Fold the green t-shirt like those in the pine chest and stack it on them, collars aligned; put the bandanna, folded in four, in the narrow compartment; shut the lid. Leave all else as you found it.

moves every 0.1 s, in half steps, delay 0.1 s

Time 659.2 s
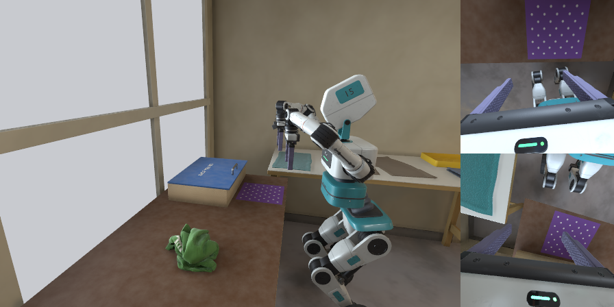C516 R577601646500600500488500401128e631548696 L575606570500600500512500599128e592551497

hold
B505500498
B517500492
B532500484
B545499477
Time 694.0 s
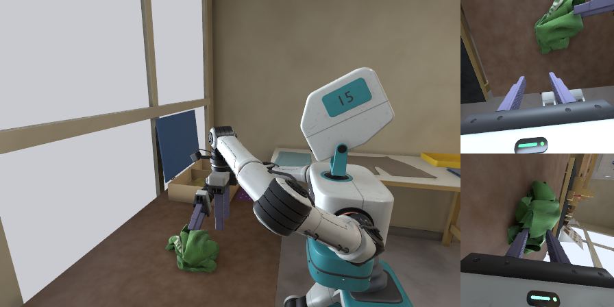C516 R460646472478542412490409459044e545610556 L493605424500600500521500598060e522555357

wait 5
R500500498500500500490
R499502496500500500490
R499502496500500500490
R500502498500500500490
R500500500500500500490
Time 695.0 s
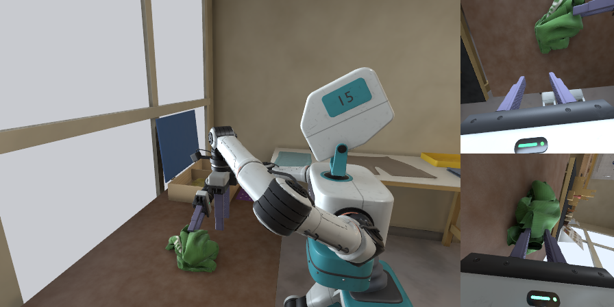C516 R460646471478542412490409459034e545610556 L493605424500600500521500598060e522555357

R500500500500500500490
R500500500500500500490
R500500500500500500495
hold
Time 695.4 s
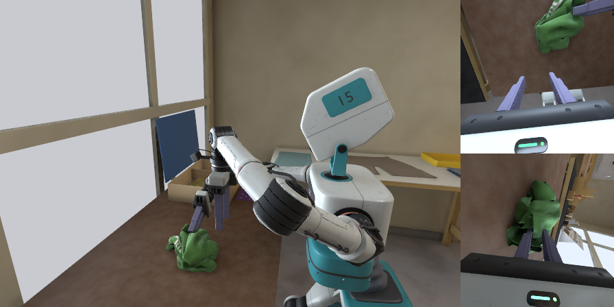C516 R460646471478542412490409459019e545610556 L493605424500600500521500598060e522555357

hold
hold
R500500500500500500490
R500500500500500500490
R500500500500500500495
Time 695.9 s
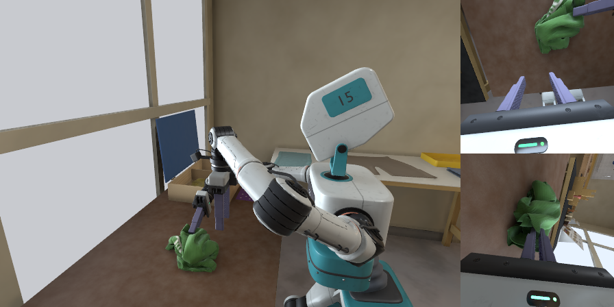C516 R460646471478542412490409459008e545610556 L493605424500600500521500598060e522555357

hold
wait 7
R500496502500502500500
R500472508504508499500
R502448516507512496500
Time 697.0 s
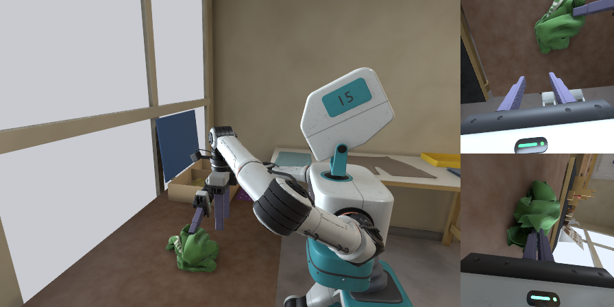C516 R460646471477542412490409459004e545610556 L493605424500600500521500598060e522555357

R502438520509514496500
R502440520511514495500
R502438520511514495500e519436518
R504438520509516496500e520432516
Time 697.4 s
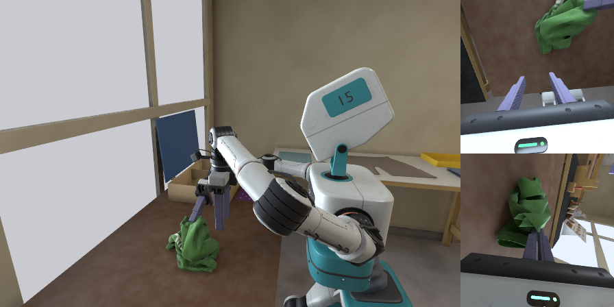C516 R460632476469550419482413454004e550595562 L493605424500600500521500598060e522555357

R504438520507520496500
R505438521507522494500
R507438521507524494500
R507440521505526495500
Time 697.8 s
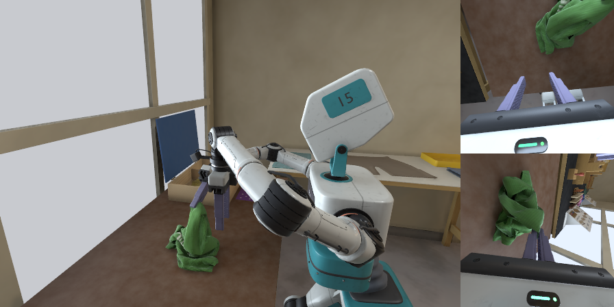C516 R461620480460555427473416452004e554585565 L493605424500600500521500598060e522556357

R509442523505526495500
R511440522507526494500
R513440520507528494500
R513440522505528495500e533432491
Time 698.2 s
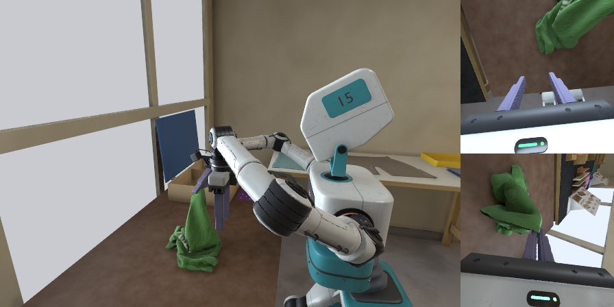C516 R463606485448560439461420455004e561571566 L493605424500600500521500598060e522556357

R513438522505526493500
R513438520506526492500
R513438520507526494500
R511436520505526497500
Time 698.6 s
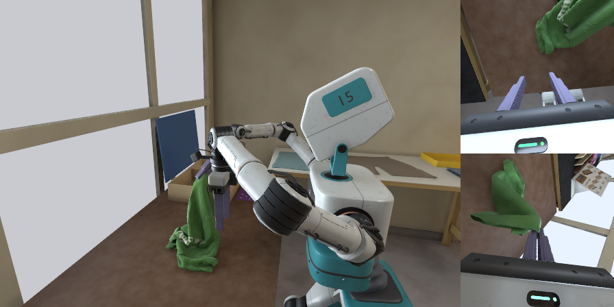C516 R466591490439565455447424462004e569555562 L493605424500600500521500598060e522555357

R509434521502530500500
R508430517498532502500e535448472
R510428516499532504500
R510428518499532506500
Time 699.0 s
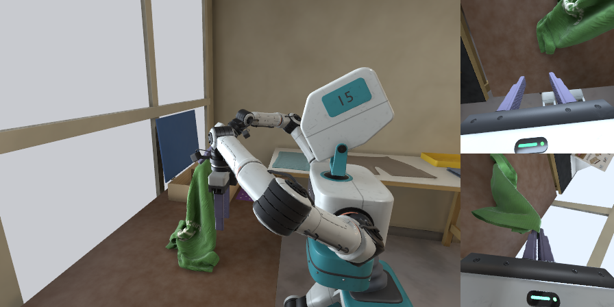C516 R468578494431565468441424472004e574547558 L493605424500600500521500598060e522556357

R508428519499532506500
R508428519497532507500e516470472
R510426516497532507500e508476474
R510424516499532506500e504478470
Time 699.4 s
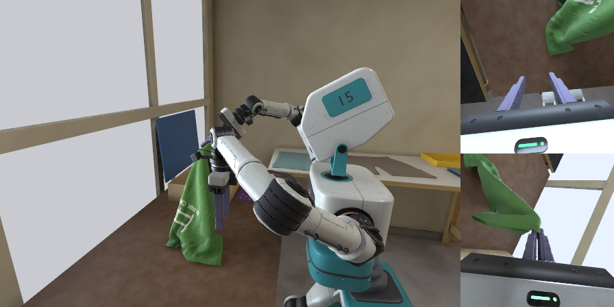C516 R470560498422561488440421490004e580537550 L493605424500600500521500598060e522555357

R510424516499532506500e500478465
R509430514499530506500e494482466
R506456509499518504500e496490480
R501486504e499498494
